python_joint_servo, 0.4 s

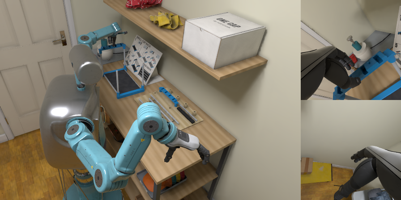R joints 119 64 -44 75 66 -115 9, 439 -515 512, 9 -1 -100, 98 -17 9, 96, tips 15 -12 123, 21 106 124, 4 106 125. L joints 38 106 -35 62 60 -82 76, 225 850 287, -5 14 -99, 35 -93 -15, 36, tips 16 -22 124, 22 -72 125, 4 -72 126. Torso joints 309. Base. Camera 234 -960 1122, 14 77 -62, 99 -15 4
right.servo_j([2.081, 1.112, -0.764, 1.317, 1.155, -2.011, 0.155])
right.gripper.move(0.096)
right.move_thumb(0.015, -0.012, 0.123)
right.move_index(0.021, 0.106, 0.124)
right.move_middle(0.004, 0.106, 0.125)
left.servo_j([0.666, 1.853, -0.606, 1.081, 1.042, -1.426, 1.329])
left.gripper.move(0.036)
left.move_thumb(0.016, -0.022, 0.124)
left.move_index(0.022, -0.072, 0.125)
left.move_middle(0.004, -0.072, 0.126)
torso.move(0.309)
base.move(0.000, 0.000, 0.000)

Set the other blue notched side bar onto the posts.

left.servo_j([0.743, 1.919, -0.676, 1.205, 1.104, -1.370, 1.187])
left.gripper.move(0.035)
left.move_thumb(0.016, -0.021, 0.124)
